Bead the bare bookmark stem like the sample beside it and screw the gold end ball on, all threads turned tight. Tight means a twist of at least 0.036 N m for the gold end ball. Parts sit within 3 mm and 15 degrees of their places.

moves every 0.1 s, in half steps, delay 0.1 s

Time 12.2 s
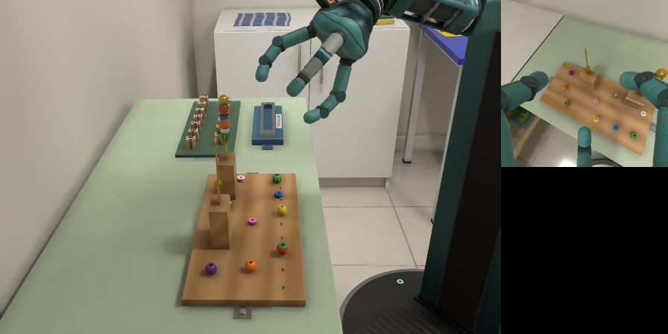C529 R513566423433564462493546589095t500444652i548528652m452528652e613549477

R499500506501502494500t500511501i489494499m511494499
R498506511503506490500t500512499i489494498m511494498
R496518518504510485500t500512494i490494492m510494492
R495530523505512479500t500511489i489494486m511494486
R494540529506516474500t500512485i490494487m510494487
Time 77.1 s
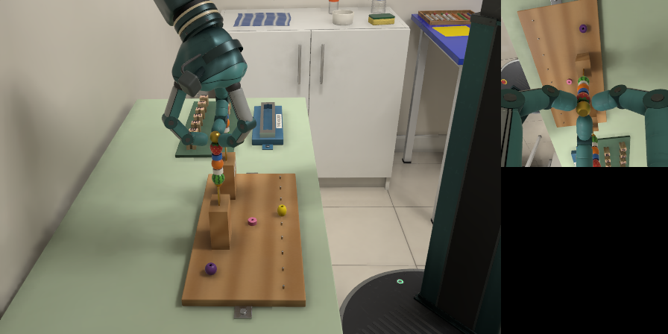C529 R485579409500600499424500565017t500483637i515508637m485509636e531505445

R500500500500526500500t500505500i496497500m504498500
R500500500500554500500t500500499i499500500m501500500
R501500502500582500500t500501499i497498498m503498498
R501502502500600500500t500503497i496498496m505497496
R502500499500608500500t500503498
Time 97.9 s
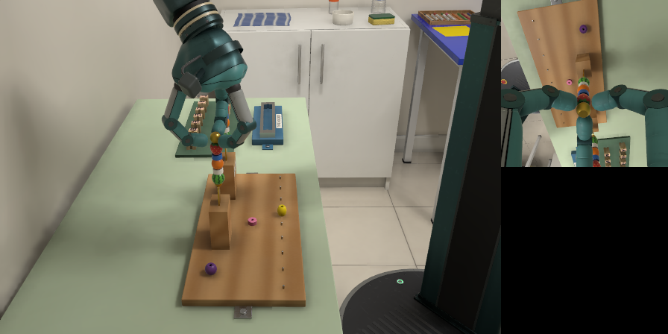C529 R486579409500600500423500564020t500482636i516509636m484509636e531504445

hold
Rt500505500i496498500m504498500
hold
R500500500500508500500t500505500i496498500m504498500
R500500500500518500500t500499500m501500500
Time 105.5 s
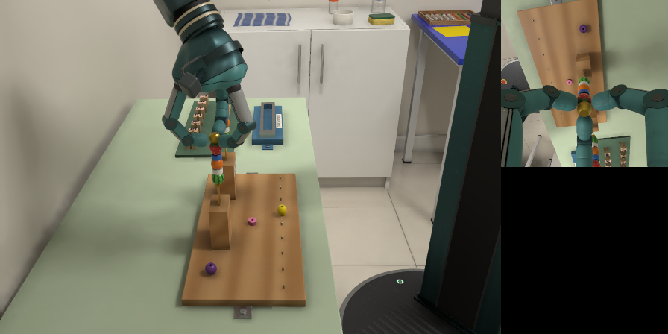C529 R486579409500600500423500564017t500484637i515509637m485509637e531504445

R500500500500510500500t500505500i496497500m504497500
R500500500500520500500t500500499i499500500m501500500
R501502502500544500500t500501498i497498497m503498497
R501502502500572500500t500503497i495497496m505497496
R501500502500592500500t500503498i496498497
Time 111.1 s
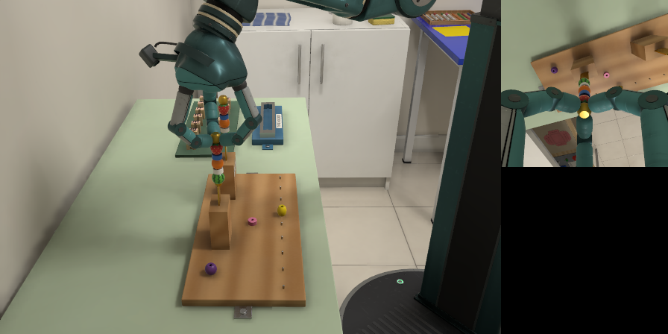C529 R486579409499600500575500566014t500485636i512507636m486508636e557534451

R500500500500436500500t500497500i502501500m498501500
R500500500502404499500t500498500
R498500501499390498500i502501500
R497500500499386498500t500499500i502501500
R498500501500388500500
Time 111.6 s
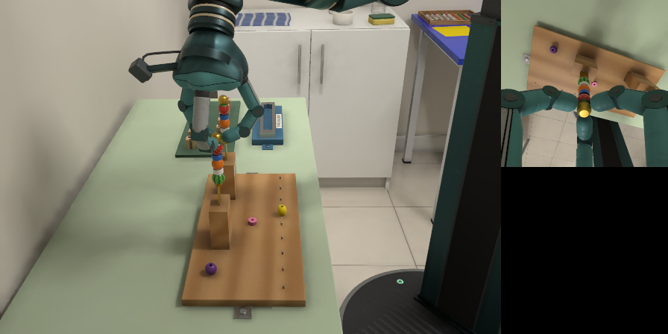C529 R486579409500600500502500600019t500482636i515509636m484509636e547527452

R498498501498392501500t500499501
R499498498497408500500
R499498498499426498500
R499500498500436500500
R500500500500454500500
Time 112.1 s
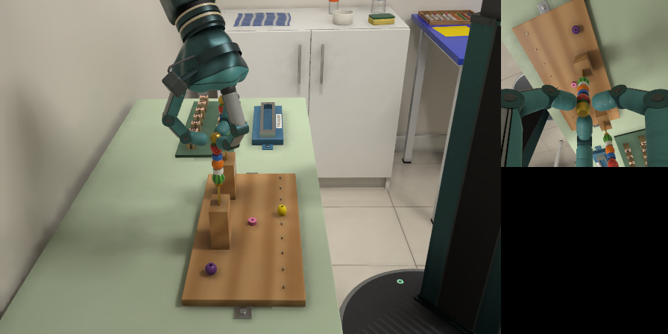C529 R485579409500600499430500571020t500481637i516509636m484509636e533508446

R503500500500478500500
R501500502
hold
Rt500501500
Rt500505500i496498500m504498500
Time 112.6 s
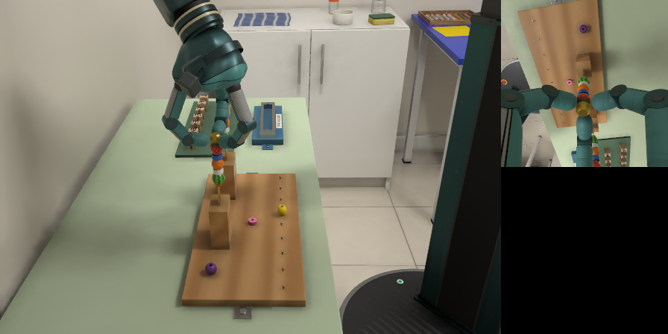C529 R486579409500600499423500564020t500481637i516509636m484509636e531504445

Rt500505500
R500500500500508500500t500505500i496498500m504498500
R500500500500518500500t500502500i496497500m502499500
R500502500500540500500t500501498i497499498m503499498
R500502500500570500500t500503497i495497496m506497496
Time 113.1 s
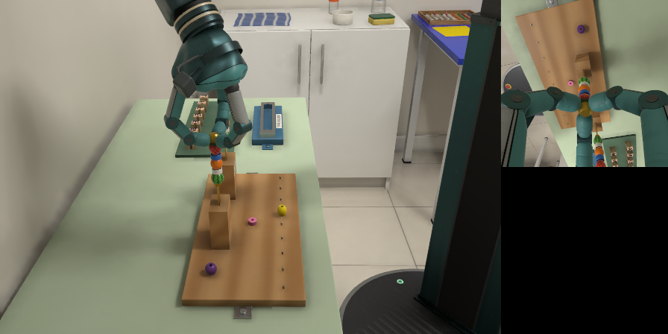C529 R485579409500600499434500575012t500486637i512507637m487507637e534510447

R501502502500592500500t500505496i493496494m508495494
R503500500500604500500
R502500499500608500500m507496495
R502500499500612500500
R502500499500612500500
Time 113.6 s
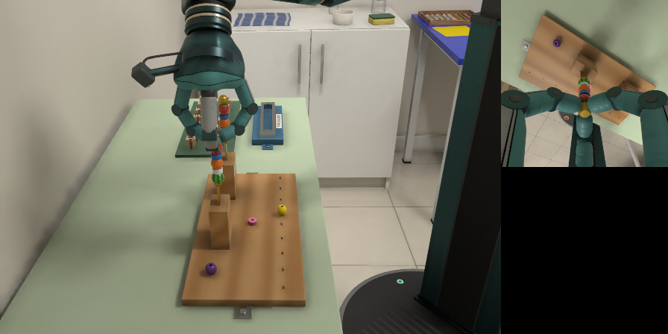C529 R485579409500600500522500598010t500487636i512507636m488507636e550529452

R502500499500612500500
R500500497498600501500
R500498497500558503500
hold
hold
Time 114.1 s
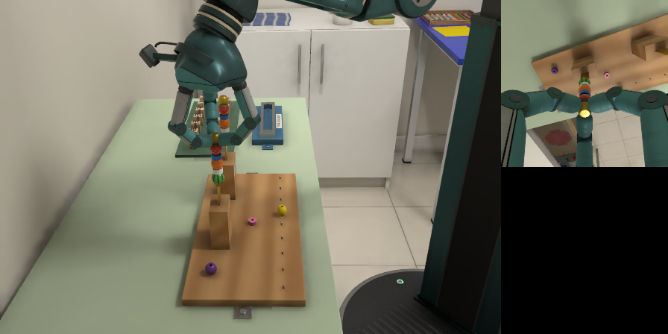C529 R485579409499600500578501563010t500487636i512507636m488507636e557534451

Ri494497496m506496496
R500500500499496498500t500502499i497498498m503498498
R500500500499488498500t500499500i501500500m500500501
R501500502500474500500m499500500
R501500502502440499500t500498500i501501500m499501500
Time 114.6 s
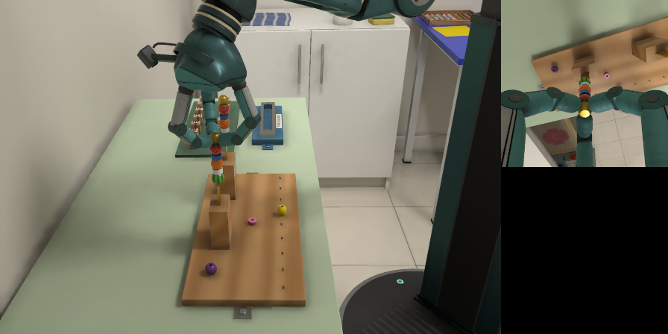C529 R485579409499600500571501571013t500485636i513507636m487507637e556533451

R501500502502408499500t500498499i502501499m498501499
R498500501500392500500t500497500i502501500m497501500
R497500500498388501500t500498500i502501500m498501500
R497500500500388500500
R499500498500390500500
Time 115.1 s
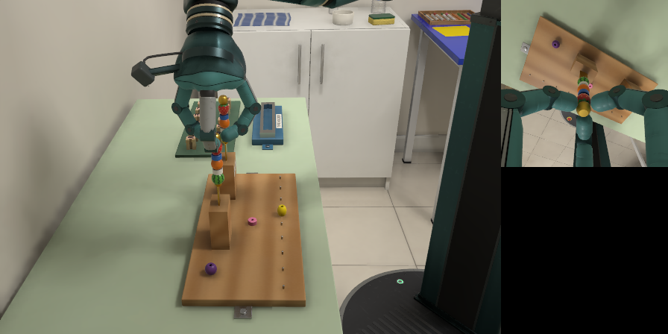C529 R486579409499600501484499599019t500482636i515509636m485509636e544524451

R499498498499406498500t500499500m499500500
R500498500499426498500i501500500
R498500501500434500500
R500500500500450500500
R502498499500476500500
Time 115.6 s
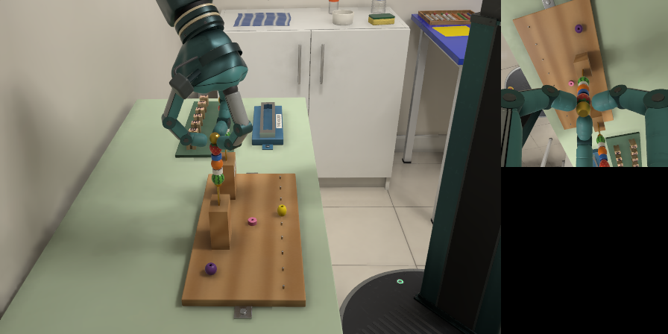C529 R485579409500600500425500566020t500481636i516509636m484509636e531505445

R503500500500494500500
Rt500500501
hold
Rt500505500i496498500m504498500
R500502500500502500500t500505500
R500502500500506500500t500505500i496498500m504498500
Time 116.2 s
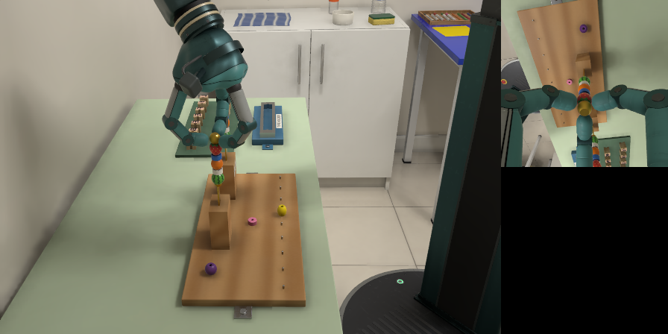C529 R486579409500600500423500564016t500484636i514508636m486508637e531505445

R500500500500514500500t500504500i496498500m504497500
R498500501500534500500t500501498i498499498m503498498
R498502501500562500500t500504496i493496495m507496494
R500502500500584500500t500507494i489494491m511494491
R500500500500596500500m511494491
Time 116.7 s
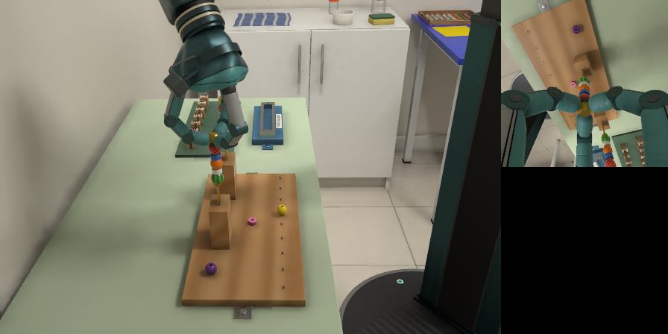C529 R485579409500600500449500586011t500487635i512507635m488507636e539518449

R502500499500606500500
R502500499500610500500
R502498499498610501500
R502498499498608501500
R502500499500602500500
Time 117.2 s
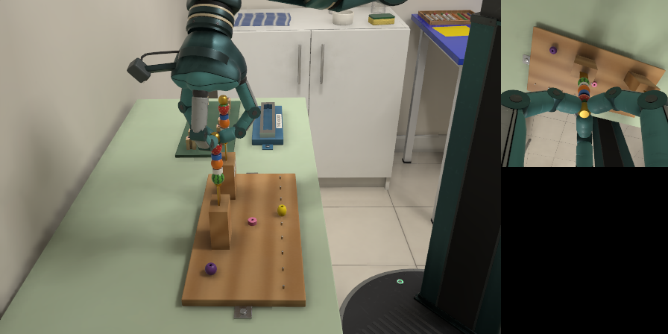C529 R485579409500600500543500590010t500487635i511506635m488507635e554532452

R502498499500570500500
R502498499501534502500
R499500498500512500500
R499500498500504500500
hold
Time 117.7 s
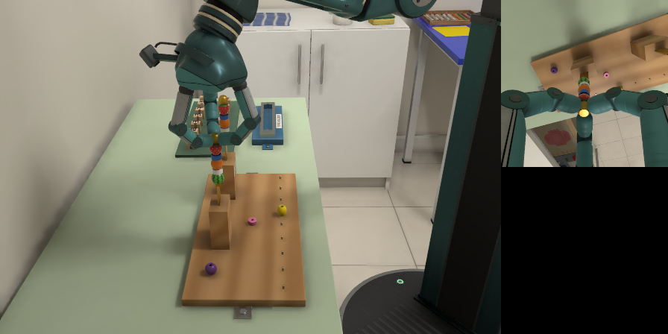C529 R486579409500600500577500564009t500487635i511506635m489506635e557534451

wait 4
Rt500505497i495496497m506496496
Rt500503498i497498498m504497497
Rt500502499i498498499m502498498
Rt500502499i500499500m501498499
Rt500501499i500499500m501498499
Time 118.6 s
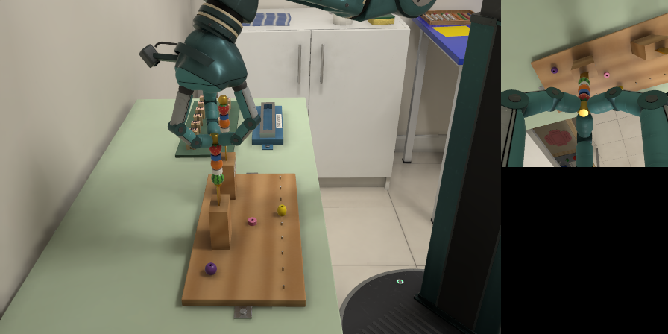C529 R486579409499600500577500564011t500486636i511507635m488507636e557534450

Ri501499500m501499499
Rm500499499
Rt500501500i501499501m500499500
Rm500499500
Rt500501500i500499500
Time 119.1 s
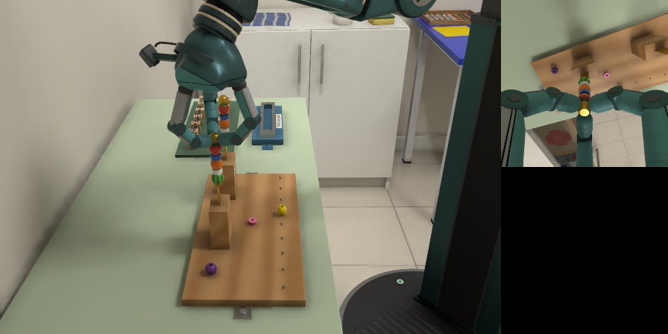C529 R485579409499600500577500564012t500485636i513507636m488507636e557534450

Rt500499500m500500499
Rt500498500i501501500m499501500
Rt500497500i502501500m498501500
Ri503502499m498501500
Rt500495500i505503500m495503500
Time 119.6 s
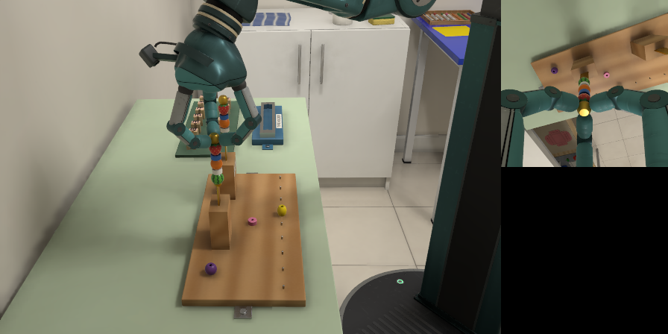C529 R485579409499600500577500563016t500483636i514508636m486508636e557534450

Rt500490500i510506500m490506500
Rt500490500
hold
hold
hold
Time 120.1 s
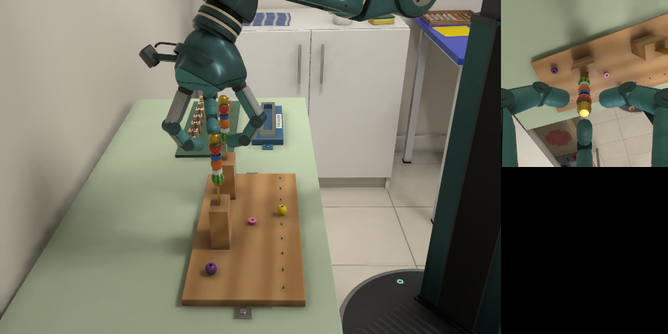C529 R485579409500600500577500563039t500472636i524514636m476514636e557534450

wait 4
R500496500
R500484500
R500470500498500501500
R501464502495500506500
R504464502489500515500
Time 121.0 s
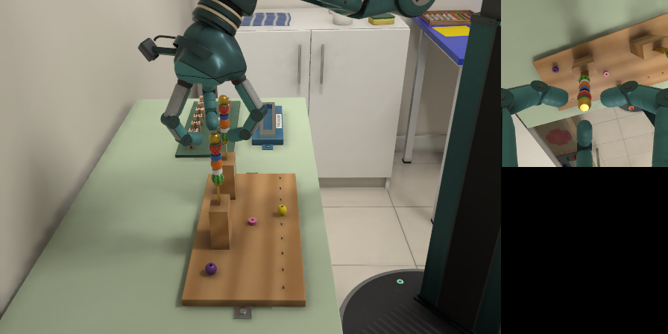C529 R485575409498600499577502564040t500471636i524514636m476514636e557534451

R514470502485500523500
R524474503481500528500
R536480502479500530500
R543486501478500531500
R546490499478500531500
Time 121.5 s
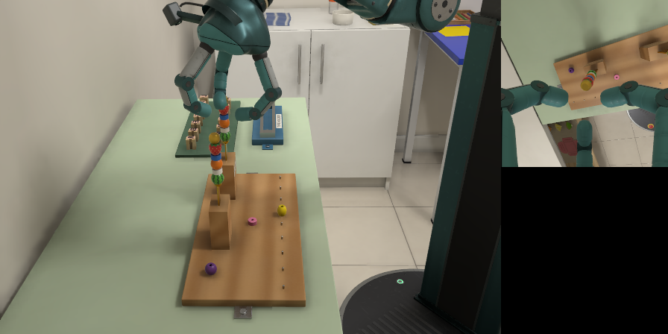C529 R490568409475595483574530561040t500471636i524514636m476514636e574544459

R546490499479500530500
R544490500479500530500
R543492501479500530500
R540494501481500526500
R534494500485500520500
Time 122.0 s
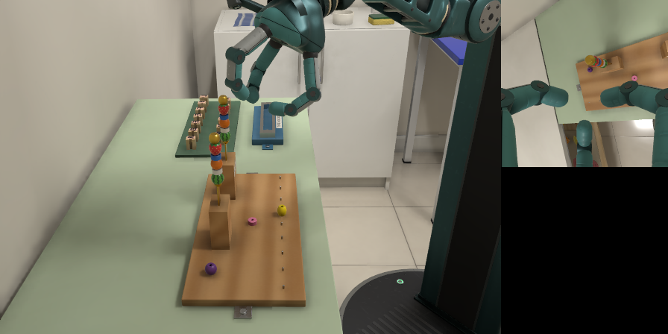C529 R502564408451580466561560552040t500471636i524514636m476514636e596550471

R524496500487500516500
R519498499490500514500
R510500500
hold
hold
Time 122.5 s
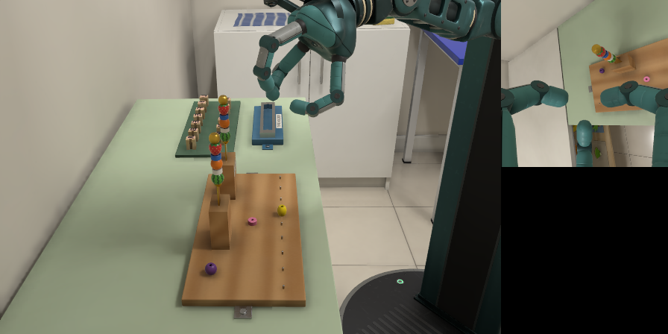C529 R507563408442571460553571547040t500471636i524514636m476514636e603550476

R500500500
hold
hold
hold
hold
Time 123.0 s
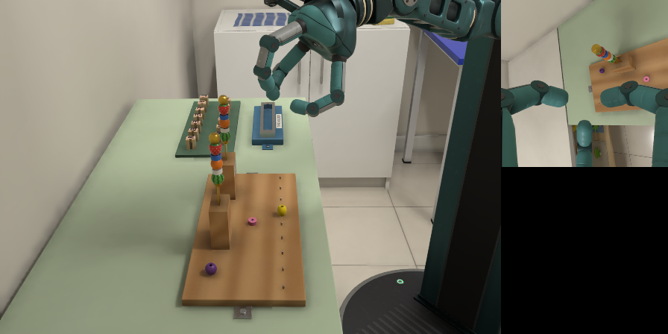C529 R507563408442571460553571547040t500471636i524514636m476514636e603550476

hold
hold
hold
hold
hold
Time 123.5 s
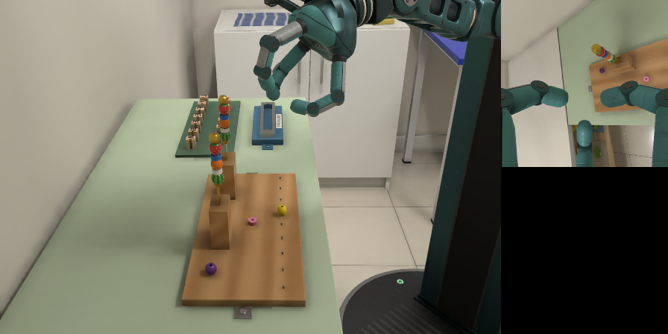C529 R507563408442571460553570547040t500471636i524514636m476514636e603550476

done
